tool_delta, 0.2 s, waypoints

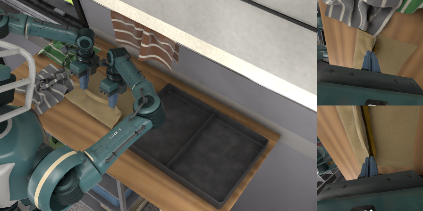R -167 1238 1015, -15 97 -19, 60 24 77, 2. L -282 1235 1103, -14 97 -18, 59 23 77, 2. Base. Camera 1290, 0 78 63, 100 0 0

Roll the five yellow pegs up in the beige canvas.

R498519506520500500498 L499517504521500500498 B500500500
